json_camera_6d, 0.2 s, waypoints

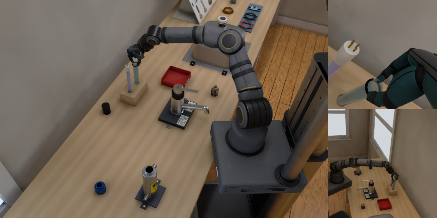R -131 -212 1447, -1 65 76, -80 -46 39, 11, tips 13 22 104, 13 53 105, 5 37 56. Base. Camera 1138, 1 -66 -75
{"arm": {"position": [-0.131, -0.212, 1.447], "rotation": [-0.599, 0.604, -0.525, -0.800, -0.458, 0.387], "gripper": 0.011, "thumb": [0.013, 0.022, 0.104], "index": [0.013, 0.053, 0.105], "middle": [0.005, 0.037, 0.056]}, "base": [0.000, 0.000, 0.000]}

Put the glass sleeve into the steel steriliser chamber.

{"arm": {"position": [-0.131, -0.226, 1.433], "rotation": [-0.599, 0.604, -0.525, -0.800, -0.458, 0.387], "gripper": 0.000, "thumb": [0.014, 0.035, 0.101], "index": [0.015, 0.041, 0.101], "middle": [0.005, 0.037, 0.055]}, "base": [0.000, 0.000, 0.001]}
